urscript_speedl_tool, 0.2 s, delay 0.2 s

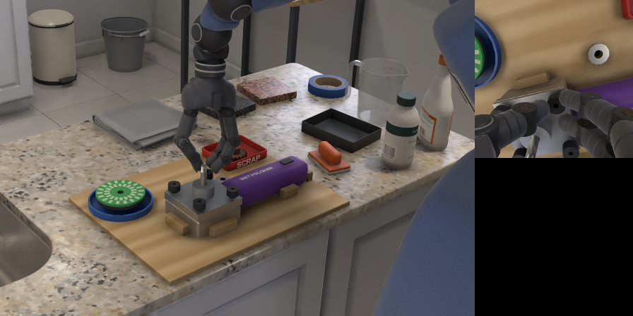R -31 759 1406, -1 99 -14, 93 6 35, 10, tips 0 -17 177, 15 15 178, -15 16 178. Base. Camera 1784, 2 47 88, 100 -4 0

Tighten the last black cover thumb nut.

speedl(in_tool([-0.006, 0.002, -0.004, 0.00, 0.00, -1.88]), a=5)
rq_move(239)
set_thumb([0.000, 0.000, 0.000])
set_index([0.000, 0.000, 0.000])
set_middle([0.000, 0.000, 0.000])
set_base([0.000, 0.000, 0.00])
